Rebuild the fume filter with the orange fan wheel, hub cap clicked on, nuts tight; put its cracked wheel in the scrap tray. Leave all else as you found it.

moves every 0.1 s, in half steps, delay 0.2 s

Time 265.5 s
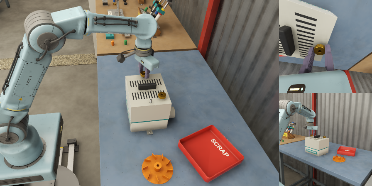C543 R503639432499600499425500566028e431576396

R500492488503398499500
R503492488503396499500
R505492489503396499500
R507492490502396501500
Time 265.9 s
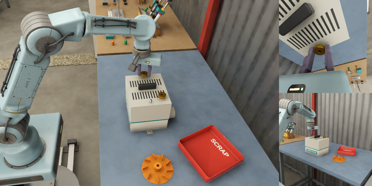C543 R502639429500600499400500495028e432576391

R508492491502400501500e516506472
R510500492502398501500
R510502492502400501500
R507502497500432500500
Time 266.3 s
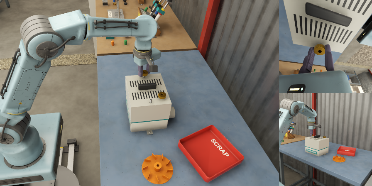C543 R504637427500600500433500426028e435577386

R503500499500474500500
hold
hold
R500490500
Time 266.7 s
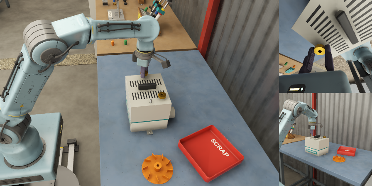C543 R505638426500600500468500405028e436578385

R500476500
R498456499
R498444499500504500500
R486450496500528500500
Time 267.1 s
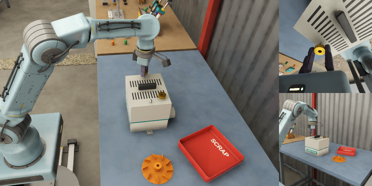C543 R505634426499600500468500405028e435577385

R475466491500556500500
R465486487500576500500
R461504487500588500500
R463516490500592500500
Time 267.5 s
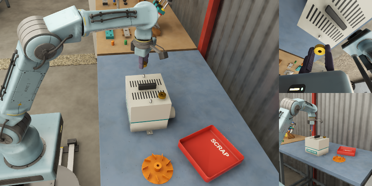C543 R501625425500600500441500419028e429574386

R468524494499594502500
R478536498499586502500
R487544501498574499500
R494544501498552499500
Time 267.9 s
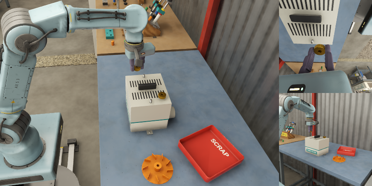C543 R493630423499600500402499482028e421570387

R497540501500520500500
R500532500
R500520500500500500510
R500510500500500500509
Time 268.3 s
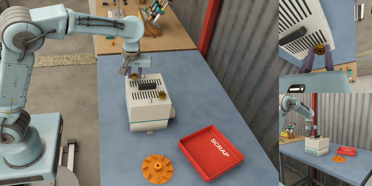C543 R492639423500600500400500505028e422570388

R500502500
hold
hold
hold
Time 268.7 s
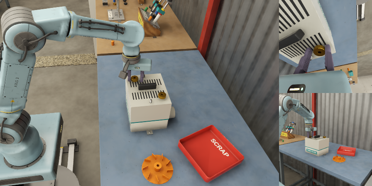C543 R492640423500600500400500505037e422570388

hold
hold
R497488501500500500504
R492476502
R493456500
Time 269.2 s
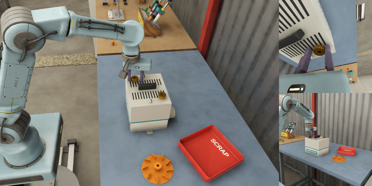C543 R492639423500600500400500505038e421570388

R500442500500506500500
R511442498500532500500
R519456496499560502485
R534476488499580502500
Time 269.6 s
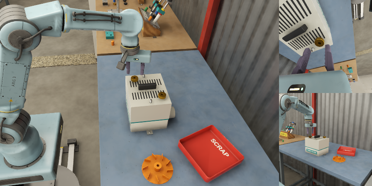C543 R493627423500600500403500523041e419569388

R544492481500592500500
R548502474500598500500
R546510473499594502500
R541518477499586502500
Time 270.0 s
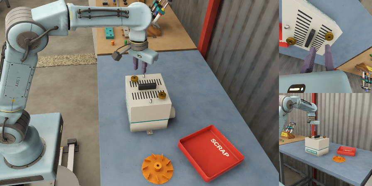C543 R501625419500600500433500575026e425572390

R533522478498572499500
R520522484498546499500
R510520492500522500500
R505512496500508500500
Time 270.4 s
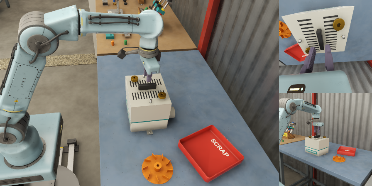C543 R508630414500600500482500598026e430575391

hold
R500500500500500500500
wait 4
R497510501
R496520502
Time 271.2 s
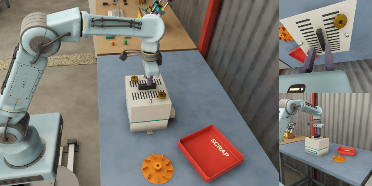C543 R509631414500600500484500599026e431575391

R497530501
R499536502
R500530500
R500520500
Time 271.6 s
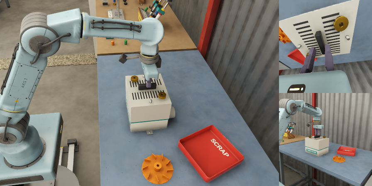C543 R508636414500600500484500599026e431575391

R500510496
R503504492
hold
R499500497
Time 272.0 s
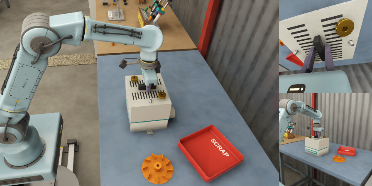C543 R508640414500600500484500599026e432576391

hold
R500500500500500500474
hold
R500500500
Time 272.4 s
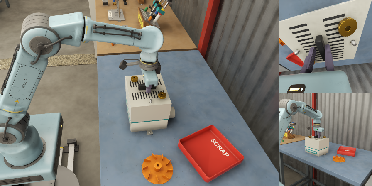C543 R508640413500600500484500599026e431576391

hold
hold
hold
hold
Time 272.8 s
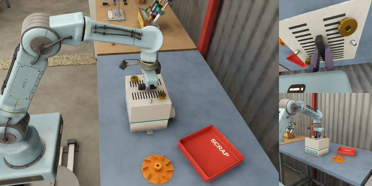C543 R508640413500600500484500599013e432576391

hold
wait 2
R500488500
R500474500
R500452500
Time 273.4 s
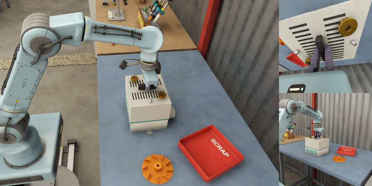C543 R508639413499600500484500599013e431576391

R500430500
R500416500
R500410500
R500404500
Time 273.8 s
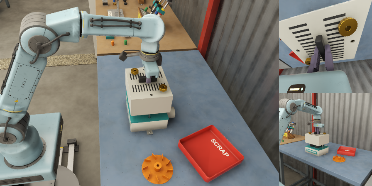C543 R508626413499600500484500599013e430575391

R499402502
R493418515501496498500
R487440532501492498500
R476466556500484500500
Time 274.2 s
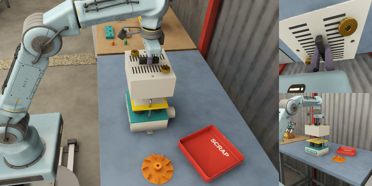C543 R508606414500600500483500599013e432576393

R467486576500474500500
R462508588500464500500
R458522590500458500500
R458532590500454500500
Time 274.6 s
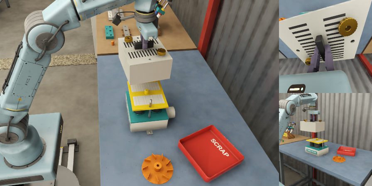C543 R501602430500600500464500593013e430576398

R460534588500454500500
R461538587500454500500
R461540587500454500500
R459538585500454500500
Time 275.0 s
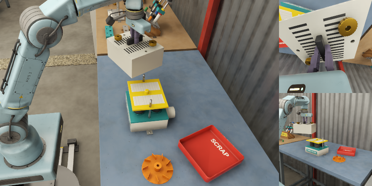C543 R493611449500600500434500575013e427575404

R462538585500454500500
R463538583502454501500
R462540585502454501500e513518532
R461540582500454500500e513520535
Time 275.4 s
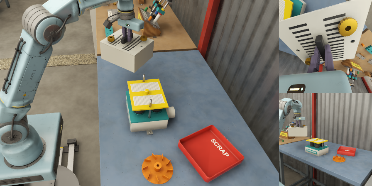C543 R483621471499600500410499543013e428578411

R463544583501454498500e513524539
R464548581501454498500
R465552575500456500500
R469560570500460500500
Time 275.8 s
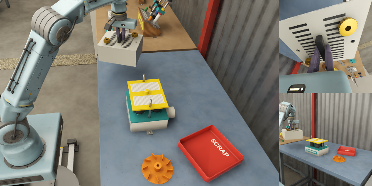C543 R476630487500600500401500513013e431583419

R474568562500466500500
R480572546500476500500
R488570530500486500500
R494554513
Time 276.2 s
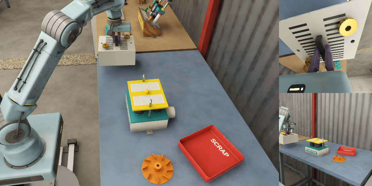C543 R470645501500600500401500486013e434590428

R498538503
R500522500
R501516498500500500510
R501506498500500500508
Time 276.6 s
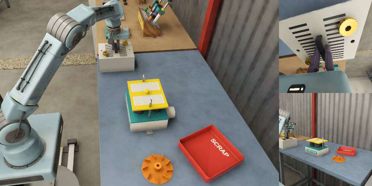C543 R469655503500600500401500484013e435592430

R501502498
hold
R500498500
hold
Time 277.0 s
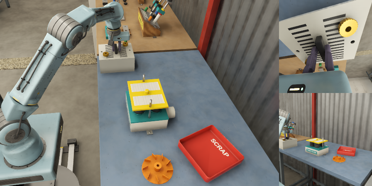C543 R469656502500600500401500484021e435592430

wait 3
R496488500500500500505
R492472497
R493450496
R500434493500502500500
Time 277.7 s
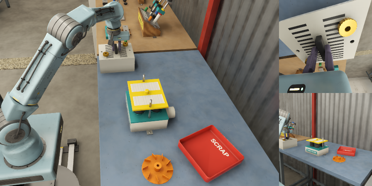C543 R468653502500600500401500484026e434591429

R511436476500508500500
R519444455500516500503
R530456431500530500500
R534472417500542500500
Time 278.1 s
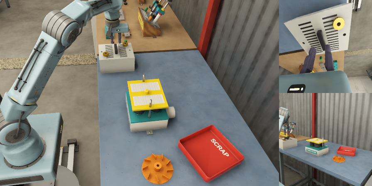C543 R470639497500600500400500491029e432587425

R541482407500550500500
R541488407500554500500
R540494412499554502500
R542498410499554502500
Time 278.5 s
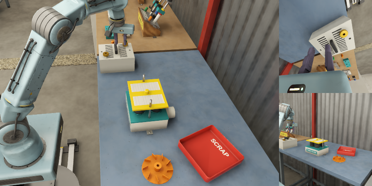C543 R477635480500600500402500521029e429579413

R544498410500554500500
R544496407500554500500
R544498410498554499500
R544498410498556499500
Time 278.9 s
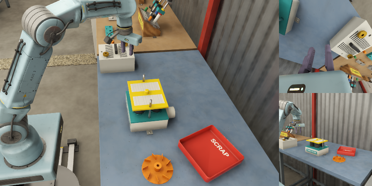C543 R488634457500600501423499563029e427576404

R545498408499554502500
R546496406500554500500
R548498405500554500500
R543500408500548500500
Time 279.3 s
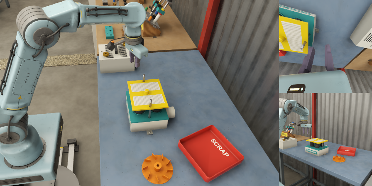C543 R497634439500600500451500587029e427574398

R542508413500536500500
R535514425500522500500
R523518450497510501500
R511518476497504501500
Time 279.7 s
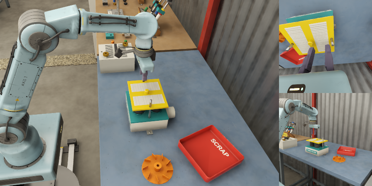C543 R506634420500600501481499598029e430575392

R503512492
hold
hold
hold
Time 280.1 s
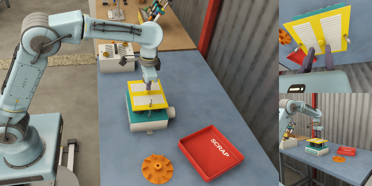C543 R508637415500600500485500599029e431576392

hold
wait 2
R500508500
R500518500
R500528500
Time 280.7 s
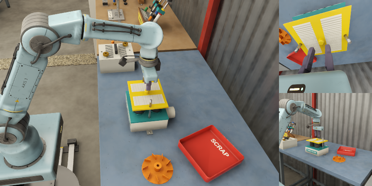C543 R508639415500600500484500599029e431576392

R500534500
R500528500
R500520500
R500508496501498498500
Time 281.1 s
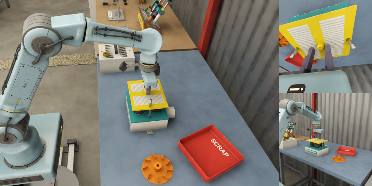C543 R508644415500600500484500599029e432576392

R501502491
hold
hold
R500500500500500500471
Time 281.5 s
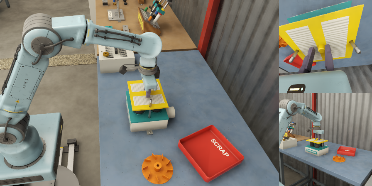C543 R508646414500600500484500599029e432576391

hold
hold
hold
hold
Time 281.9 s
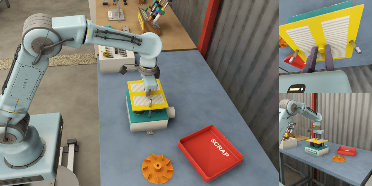C543 R508646413500600500484500599017e432576391

hold
hold
hold
R500488500
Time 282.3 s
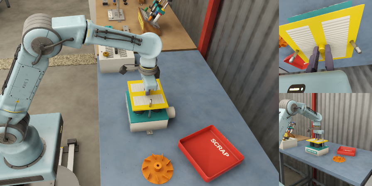C543 R508646413500600500484500599016e432576391

R500472500
R500450500
R500432500
R500424500
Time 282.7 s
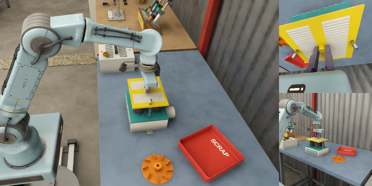C543 R508639413500600500484500599016e431575391

R498422503
R485436519
R471456538
R454474561
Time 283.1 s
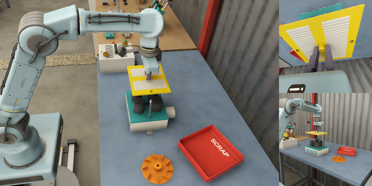C543 R507624415500600500484500599016e429574392

R438490577
R431500584
R433508585
R435524582
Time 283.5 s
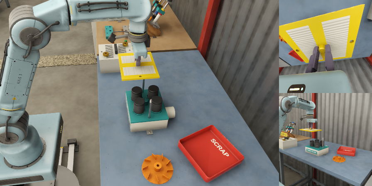C543 R495620431501600500484500599016e421571396

R438540577
R448560566
R456578557e501502513
R468592541
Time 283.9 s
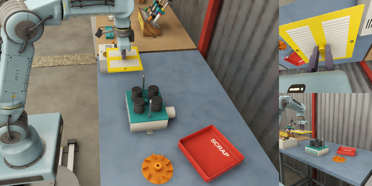C543 R481629448501600500484500599016e416570400

R476598530
R480604523
R487606516
R493602510
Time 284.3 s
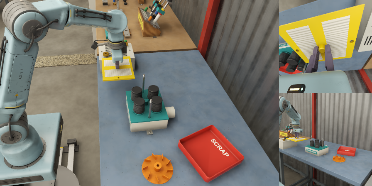C543 R475651455500600500484500599016e419572403

R497590505
R497568501
R498550499
R500530500
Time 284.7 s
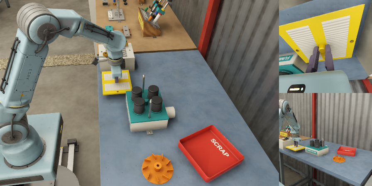C543 R474672457500600500483500599016e426576408

R500518500500500500510
R500506500500500500509
R500500500
hold
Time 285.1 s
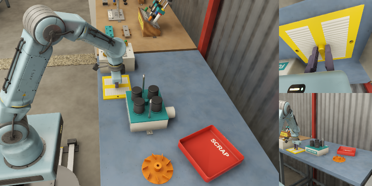C543 R474675457500600500484500599027e428577409

hold
hold
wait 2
R500488504500500500504
R499472509
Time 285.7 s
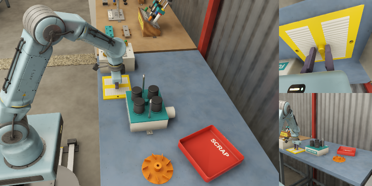C543 R474675457500600501484500599026e427577409

R498446506
R503424499500506500500
R512408489499526502500
R524406477499546502495
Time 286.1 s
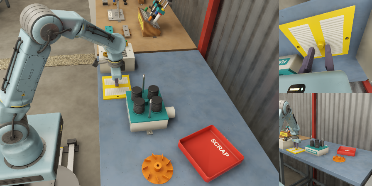C543 R474666458500600500484500599030e423574407

R538412460500562500500
R548422448500572500500
R559436435500578500500
R562450426500578500500
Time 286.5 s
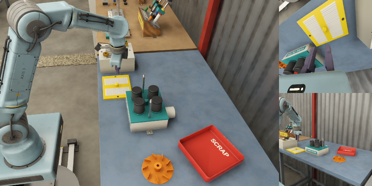C543 R480646451500600500522500597025e419572403

R567462419500578500500
R568470418499578502500
R566474416499578502500
R565476414500574500500
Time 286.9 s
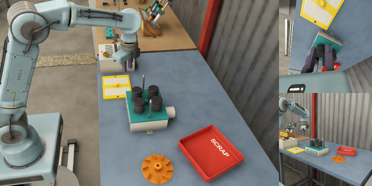C543 R494636435500600500574500568025e422572400

R561484420500560500500
R552492431500544500500
R535504453500524500500
R519512474
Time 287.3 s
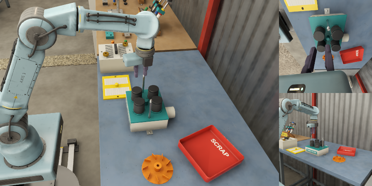C543 R508631417499600500597501523025e430576398

R508510491
R501504498498500499500
hold
hold
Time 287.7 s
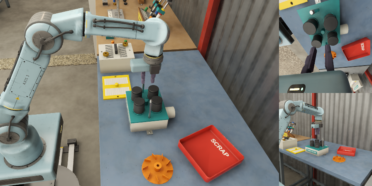C543 R512633412499600500599500516025e432577397

hold
hold
hold
R502510501
R502524501
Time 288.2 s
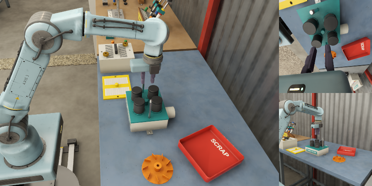C543 R512633412500600500599500516025e432577397

R500544500
R500562500
R502574501
R500578500
